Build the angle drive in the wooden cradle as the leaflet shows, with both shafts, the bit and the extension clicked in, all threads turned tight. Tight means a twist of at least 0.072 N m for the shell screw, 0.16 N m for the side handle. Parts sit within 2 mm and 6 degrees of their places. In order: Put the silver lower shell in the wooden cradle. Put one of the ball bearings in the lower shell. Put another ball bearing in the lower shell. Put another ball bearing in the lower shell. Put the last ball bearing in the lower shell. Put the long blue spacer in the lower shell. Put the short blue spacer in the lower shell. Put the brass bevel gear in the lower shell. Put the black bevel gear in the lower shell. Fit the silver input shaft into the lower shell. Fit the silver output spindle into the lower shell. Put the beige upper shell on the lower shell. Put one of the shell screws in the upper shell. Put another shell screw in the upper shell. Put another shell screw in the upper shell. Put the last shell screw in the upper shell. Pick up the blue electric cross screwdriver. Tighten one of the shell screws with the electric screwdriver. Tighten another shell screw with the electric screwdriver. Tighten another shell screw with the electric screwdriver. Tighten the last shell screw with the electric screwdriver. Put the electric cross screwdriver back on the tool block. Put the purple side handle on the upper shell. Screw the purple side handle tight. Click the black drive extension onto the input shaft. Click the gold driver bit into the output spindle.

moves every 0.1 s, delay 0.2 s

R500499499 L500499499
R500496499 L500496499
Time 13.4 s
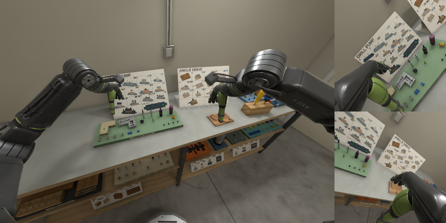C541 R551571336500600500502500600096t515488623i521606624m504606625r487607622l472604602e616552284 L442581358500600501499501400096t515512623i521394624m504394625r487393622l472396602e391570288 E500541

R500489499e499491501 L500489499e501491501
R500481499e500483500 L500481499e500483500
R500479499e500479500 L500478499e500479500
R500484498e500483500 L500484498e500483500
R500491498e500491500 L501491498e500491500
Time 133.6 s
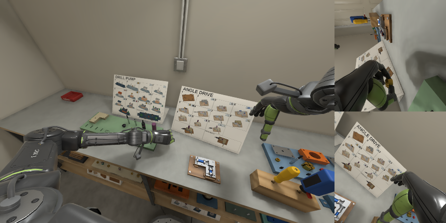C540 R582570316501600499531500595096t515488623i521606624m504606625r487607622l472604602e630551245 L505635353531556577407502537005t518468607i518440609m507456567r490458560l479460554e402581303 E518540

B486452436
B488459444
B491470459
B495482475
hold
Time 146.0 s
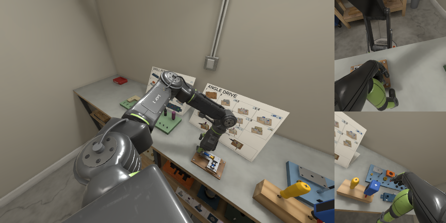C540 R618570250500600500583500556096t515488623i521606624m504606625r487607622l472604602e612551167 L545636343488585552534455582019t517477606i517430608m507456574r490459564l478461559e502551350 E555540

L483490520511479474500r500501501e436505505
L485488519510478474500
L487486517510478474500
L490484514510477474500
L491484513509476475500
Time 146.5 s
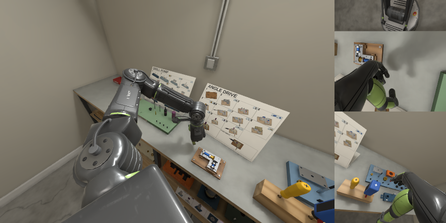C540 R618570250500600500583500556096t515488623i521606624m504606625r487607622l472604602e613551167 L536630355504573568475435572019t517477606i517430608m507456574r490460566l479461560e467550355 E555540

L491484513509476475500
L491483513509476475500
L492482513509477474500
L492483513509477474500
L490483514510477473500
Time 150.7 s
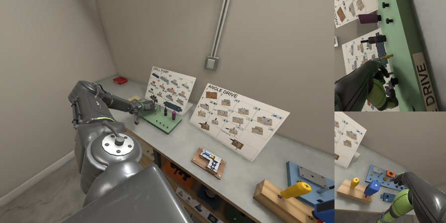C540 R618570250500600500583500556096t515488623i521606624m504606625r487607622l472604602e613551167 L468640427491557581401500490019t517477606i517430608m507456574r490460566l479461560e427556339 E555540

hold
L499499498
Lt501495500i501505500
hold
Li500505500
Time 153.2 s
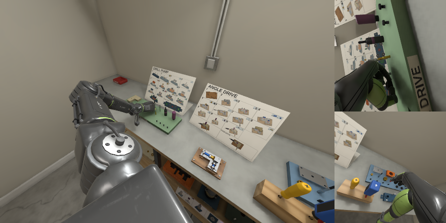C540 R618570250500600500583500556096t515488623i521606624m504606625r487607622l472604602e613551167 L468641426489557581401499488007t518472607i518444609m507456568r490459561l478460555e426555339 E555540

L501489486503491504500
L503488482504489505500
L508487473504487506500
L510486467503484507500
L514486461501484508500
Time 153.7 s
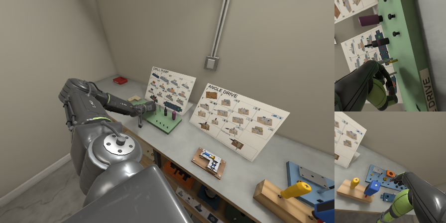C540 R618570250500600500583500556096t515488623i521606624m504606625r487607622l472604602e613551167 L470634418471550582405494470007t518472607i518444609m507456568r490459561l478460555e422551336 E555540

L523487453498486507500
L533488449494491506500t499498499i501505497
L540490451489497504500t499497499i501506497m500500499r500499499
L545492455486502501500m500500498r500499498l501500499
L548494458483505500500
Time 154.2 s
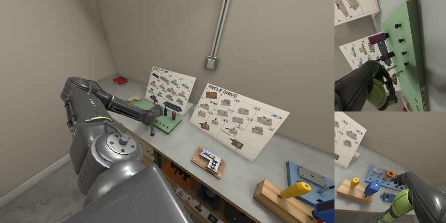C540 R618570250500600500583500556096t515488623i521606624m504606625r487607622l472604602e613551167 L478627398449547572415483451007t518472607i518444609m507456568r490459561l478460555e424551337 E555540

L551496460479508499500m500500498r500499498l500499498
L552497462476510499500
L552497463475511500500
L551499464473511500500
L553500464471512501500
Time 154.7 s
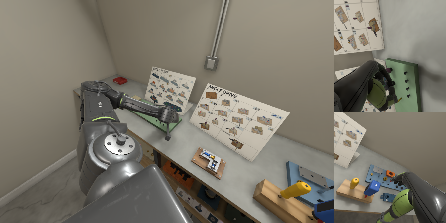C540 R618570250500600500583500556096t515488623i521606624m504606625r487607622l472604602e613551167 L504626375456569557410468469006t518471607i518444609m507456565r490458558l478459553e433557344 E555540

L553500465471512502500
L552501464470512503500
L551502462469512503500
L549502460470512502500e553515506
L546502458470512500500t499498498i501505496e551515502
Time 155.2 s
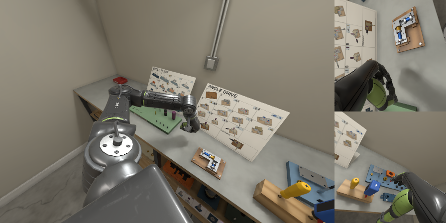C540 R618570250500600500583500556096t515488623i521606624m504606625r487607622l472604602e613551167 L532627355461589525410458509006t518471607i518444609m507456565r490458558l478459552e454566352 E555540

L541503456471512498500t499499498i501505497m500500501r500501501l501501501
L536506453471512495500
L530508454472510492500t499498499i501506497
L521511460476507491500t499497499
L512513471483504491500i501506496m500500499r500499499
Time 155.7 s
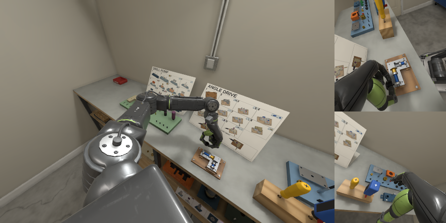C540 R618570250500600500583500556096t515488623i521606624m504606625r487607622l472604602e612551167 L555629331462591484417474549007t517472607i518444609m507456566r490458559l479460553e479576352 E555540

L505513482491502494500l500499499
L501510491496500496500t499498498i501506496
L500505497t499499498i501506497
Li501505497m500500501r500500501l500500501
L499499500m500500502l500501502
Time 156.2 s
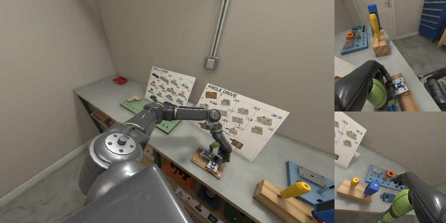C540 R618570250500600500583500556096t515488623i521606624m504606625r487607622l472604602e613551167 L563636316471588462420500560006t517471607i518443609m507456565r490458558l479459552e484586348 E555540

Lr500501502
hold
hold
L498499500
hold
hold
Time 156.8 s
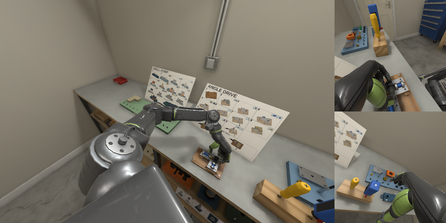C540 R618570250500600500583500556096t515488623i521606624m504606625r487607622l472604602e613551167 L562636316472588462420500559007t517471607i518444609m507456567r490459560l478460554e483587348 E555540

hold
L499502498506501496500
L499505496510501493500
L498506497507500495500
L499506498503500498500
L499506499e501500500
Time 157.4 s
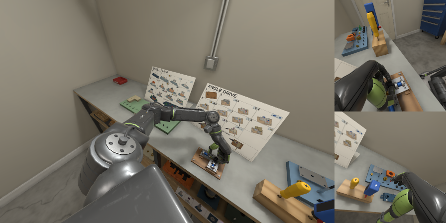C540 R618570250500600500583500556096t515488623i521606624m504606625r487607622l472604602e612551167 L562638316476592469420500560007t517471607i518444609m507456567r490459560l478460554e481586348 E555540

L499506499e502500500
L499505499
L499504498
L499503499
L499503499t499499499i501503498m500500501
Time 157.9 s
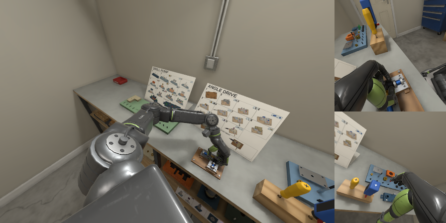C540 R618570250500600500583500556096t515488623i521606624m504606625r487607622l472604602e613551167 L562641315478593471420500560007t517471607i518444608m507456567r490459560l478460554e481587348 E555540

Lt500499500i500501500
Lt500501500i500499500m500500499
Lt499504501i499497500m500500499
Lt499506500i499495500
hold
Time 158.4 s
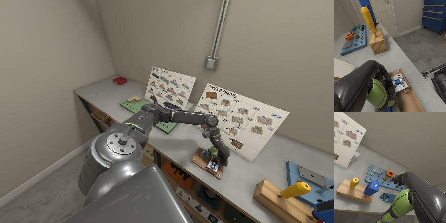C540 R618570250500600500583500556096t515488623i521606624m504606625r487607622l472604602e613551167 L562642315478593471420500560007t518472607i519443608m507456567r490459560l478460554e481587348 E555540

Li499497500
Lt500504500i500498500
Lt499504501
Lt499505501
L497501501
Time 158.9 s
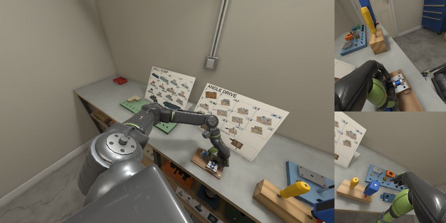C540 R618570250500600500583500556096t515488623i521606624m504606625r487607622l472604602e612551167 L562642315478593471420499560013t517475606i518438608m507456567r490459560l478460554e481587348 E555540

Lt499505501
Li500501500
L497500501
L497496500t499504500
L498491500t499497500i499496500m499500508r500501506l501501505
L499483500t500495500
L500478499
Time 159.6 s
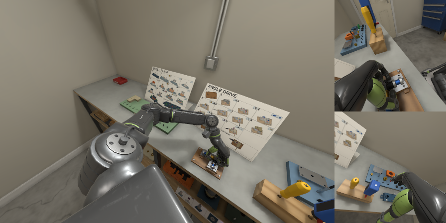C540 R618570250500600500583500556096t515488623i521606624m504606625r487607622l472604602e613551167 L562642315477593471420499560018t517480607i518438608m507456567r490459560l478460554e481587348 E555540

L500480499
L499485499t500498499i500503499m500500499r500500499
L499491499t500497499i500500499m501500500r499500500
Lm500500501
Li500499500m500500501r500500501
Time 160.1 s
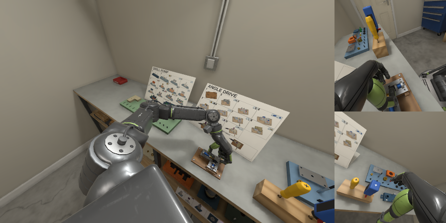C540 R618570250500600500583500556096t515488623i521606624m504606625r487607622l472604602e613551167 L562633315478593471420500560014t517474607i517434608m506456574r490460566l479461559e480584350 E555540

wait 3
Lt501501502i500499502
Lt501507509i498491511
Lt502520517i497476517
Lt499531515i498469513
Lt498530507i500476504
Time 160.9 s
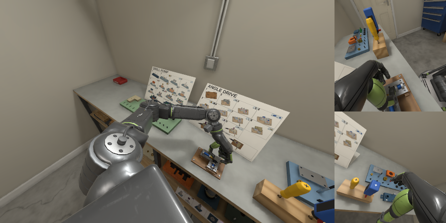C540 R618570250500600500583500556096t515488623i521606624m504606625r487607622l472604602e613551167 L562633315478593471420500560015t518474610i517431613m506456575r490460566l479461559e480584350 E555540

Lt499518500
Lt499507499i501495499
Lt498504499i500495498
hold
hold
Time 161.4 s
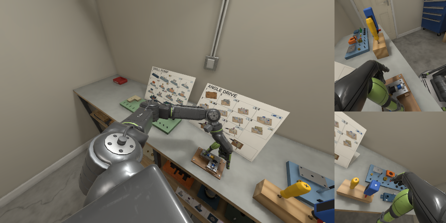C540 R618570250500600500583500556096t515488623i521606624m504606625r487607622l472604602e613551167 L562633315478593471420500560068t517510624i515398625m506456575r490460566l479461559e480584350 E555540

hold
Le502491503
Le503481506
Le504477507
Le504478506
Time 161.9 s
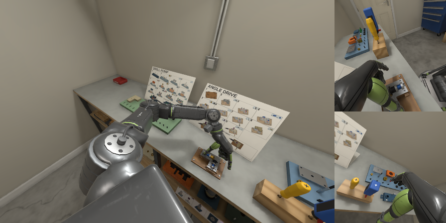C540 R618570250500600500583500556096t515488623i521606624m504606625r487607622l472604602e613551167 L562633315478593471420500560072t515512623i515394623m506456575r490460566l479461559e480582350 E555540

L500499499e505478505
Le506479504
Le507479503
Le508480502
L500498499500500499500e507478502
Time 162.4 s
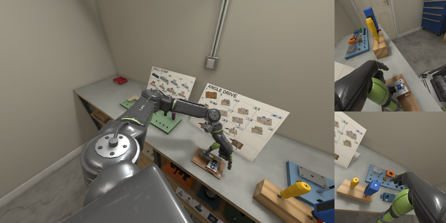C540 R618570250500600500583500556096t515488623i521606624m504606625r487607622l472604602e613551167 L562633315478593471420499560072t515512623i515394623m506456575r490460566l479461559e482570353 E555540

Le509479501
Le510480500
Re500500501 Le510480499
Le510484499
hold
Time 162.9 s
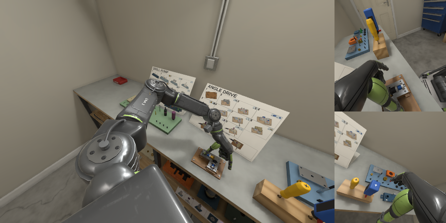C540 R618570250500600500583500556096t515488623i521606624m504606625r487607622l472604602e613551167 L562633315478593471420500560072t515512623i515394623m506456575r490460566l479461559e486559354 E555540

hold
hold
hold
hold
hold
hold
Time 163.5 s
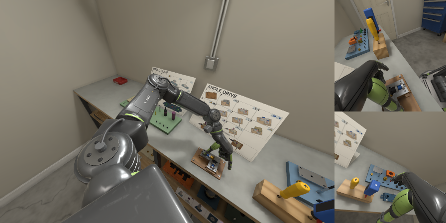C540 R618571250500600500583500556096t515488623i521606624m504606625r487607622l472604602e613552167 L562633315478593471420500560072t515512623i515394623m506456575r490460566l479461559e488555354 E555540

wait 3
L497494502t500490501i500518502
L493488507t500488501i500519502e490500502
L487482516502498501500t500485501i500515501
L481479524505496503500t500487500i500512500
L473477534509494505500t500487500i500512500
L467478541513493507500t500488500i500512500
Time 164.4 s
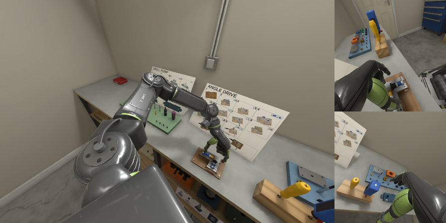C540 R618570250500600500583500556096t515488623i521606624m504606625r487607622l472604602e612551167 L558628320478594473419498559047t515498624i515414625m506456575r490460566l479461559e484554354 E555540

L464479545516490509500t500489500i500512500
L463481546518487510500t500490500i500505500
L463484547520485510500t500491500i500506500e466497496
L463487548523483510500t500501500i500502500
L463490548525481509500t501498499i501508498m500500498r500500498l500500499
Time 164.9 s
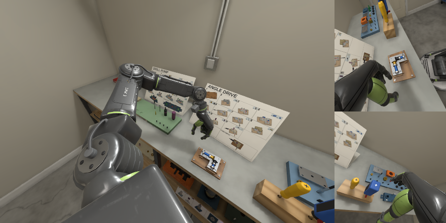C540 R618570250500600500583500556096t515488623i521606624m504606625r487607622l472604602e613551167 L539617347467594496411470535020t515478624i515430626m506457574r490460566l479461559e461545354 E555540

L463492548526480508500t500496500i500502500m499500500r499500500l500500501
L462494549527478507500m500500501r500500501l500500501
L462496549527478505500m500500501r500500501
L461498550528479504500t500497499i500503499l500500499
L461500550528480503500t500499500i499500500l500500499
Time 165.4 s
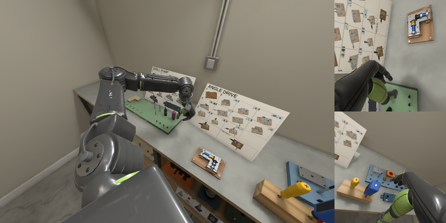C540 R618570250500600500583500556096t515488623i521606624m504606625r487607622l472604602e613551167 L521613372453586519412455487014t515475624i515434626m506457574r490460566l479461560e449546351 E555540

L461502549528481501500t500499500i500499500
L461502550528482500500
L461502550527485499500
L462503550525487498500
L461506550523490498500
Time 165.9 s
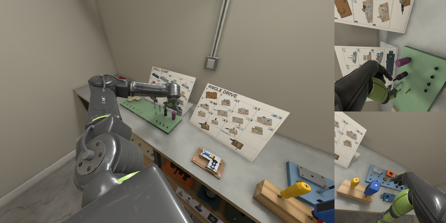C540 R618570250500600500583500556096t515488623i521606624m504606625r487607622l472604602e613551167 L500613399442571539426473439012t515473624i516434625m506457574r490460566l479461559e439553347 E555540

L463507547519492499500
L468509540514495499500
L475511532509498499500
L484512520
L491511511
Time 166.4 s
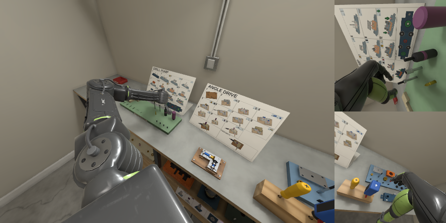C540 R618570250500600500583500556096t515488623i521606624m504606625r487607622l472604602e613551167 L482617424437559551436498423012t515473624i516434625m506457574r490460566l479461559e436556345 E555540

L497506504
hold
hold
hold
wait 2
L500499498
